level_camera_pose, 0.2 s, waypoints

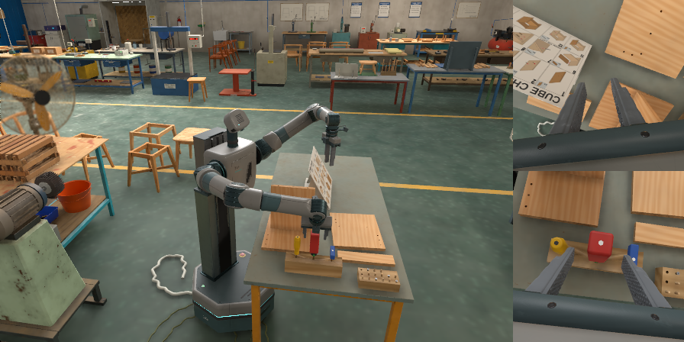R 258 989 1343, 8 87 49, 99 0 -17, 80. L 415 865 1891, 0 100 0, 37 0 -93, 42. Base. Camera 1220, -1 44 90, 100 1 0
R565747586508587549599500483080 L604716723500600500537500407042 B500500500

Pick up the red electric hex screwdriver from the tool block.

R565749587509587549598500482080
